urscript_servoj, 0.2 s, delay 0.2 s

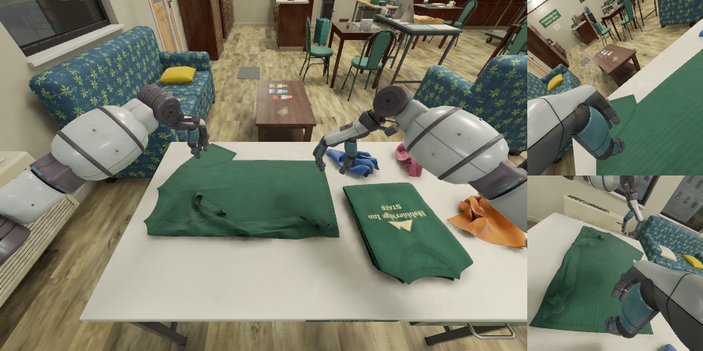R joints 78 48 -49 91 92 -79 -34, 727 -235 949, -15 -1 -99, 35 93 -6, 45, tips 22 25 154, 30 91 155, 6 91 154. L joints 80 44 -53 91 53 -72 28, 839 243 934, -9 0 -100, -98 18 9, 31, tips 21 -32 153, 30 -84 155, 6 -83 155. Torso joints 472. Base. Head 0 45. Camera 205 0 1434, 70 0 -71, 0 -100 0
servoj([1.3572, 0.8419, -0.8490, 1.5927, 1.6069, -1.3815, -0.6010]) # right
rq_move(158) # right
set_thumb([0.022, 0.025, 0.154]) # right
set_index([0.030, 0.091, 0.155]) # right
set_middle([0.006, 0.091, 0.154]) # right
servoj([1.4029, 0.7629, -0.9282, 1.5884, 0.9170, -1.2647, 0.4819]) # left
rq_move(189) # left
set_thumb([0.021, -0.032, 0.153]) # left
set_index([0.030, -0.084, 0.155]) # left
set_middle([0.006, -0.083, 0.155]) # left
set_torso([0.472])
set_base([0.000, 0.000, 0.0000])
set_head([-0.0008, 0.7864])

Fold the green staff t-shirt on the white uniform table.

servoj([1.3550, 0.8503, -0.8461, 1.6092, 1.6084, -1.3803, -0.5932]) # right
set_thumb([0.022, 0.025, 0.153]) # right
servoj([1.4016, 0.7710, -0.9257, 1.6053, 0.9173, -1.2693, 0.4892]) # left
rq_move(190) # left
set_base([0.069, 0.000, -0.0054])
